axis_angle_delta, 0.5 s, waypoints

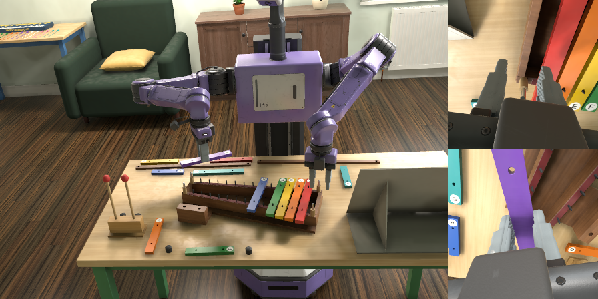R 407 -271 159, 0 -1 -100, 91 41 -1, 25. L 524 123 112, 0 0 -100, -22 -97 0, 38. Base. Camera 1738 -13 913, -87 -12 -48, -9 99 -8

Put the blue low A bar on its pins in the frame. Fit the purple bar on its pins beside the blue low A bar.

right position: 8.0 13.4 -1.7; rotation: 0.01 0.00 1.00 44.3; gripper: 1.7
left position: 0.0 0.0 -0.1; rotation: -0.60 0.80 -0.02 0.1
base: 0.0 0.0 0.0
